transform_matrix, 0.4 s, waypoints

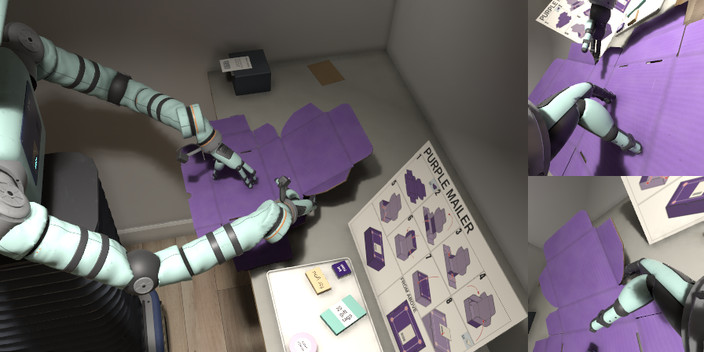R 644 -63 922, 4 95 -30, 84 -20 -51, 81, tips 13 -11 103, 17 91 103, 3 90 105. L 504 44 864, 4 -1 -100, -87 49 -4, 81, tips 13 9 104, 17 -89 104, 2 -91 104. Base. Camera 392 -895 1956, 13 65 -75, 98 -21 0
right matrix: 0.546 0.836 0.044 0.644 0.226 -0.198 0.954 -0.063 0.806 -0.511 -0.297 0.922; gripper: 0.081; thumb: 0.013 -0.011 0.103; index: 0.017 0.091 0.103; middle: 0.003 0.090 0.105
left matrix: -0.489 -0.872 0.040 0.504 -0.872 0.489 -0.010 0.044 -0.011 -0.039 -0.999 0.864; gripper: 0.081; thumb: 0.013 0.009 0.104; index: 0.017 -0.089 0.104; middle: 0.002 -0.091 0.104
base: 0.000 0.000 0.000

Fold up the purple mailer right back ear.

right matrix: 0.403 0.914 0.040 0.599 0.252 -0.153 0.956 -0.065 0.880 -0.375 -0.292 0.957; thumb: 0.013 -0.010 0.103; index: 0.018 0.089 0.104
left matrix: -0.492 -0.871 0.020 0.504 -0.871 0.492 -0.004 0.044 -0.006 -0.020 -1.000 0.858; thumb: 0.013 0.010 0.104; middle: 0.004 -0.088 0.106
